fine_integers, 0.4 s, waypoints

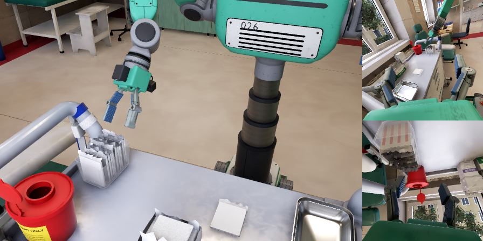R 616 -259 1026, 67 -3 -74, 30 93 24, 76. L 391 271 1157, 45 -89 -7, -89 -44 -7, 116. Base. Camera 1132 122 1443, -77 -32 -55, -39 92 0
61562,-25938,102585,4768,23588,1467,7590,39070,27063,115724,15856,-10560,15458,11600,0,0,0

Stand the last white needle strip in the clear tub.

61078,-19178,102424,12331,20744,4888,7592,39135,26994,115722,15882,-10587,15443,11600,-15,-13,-1
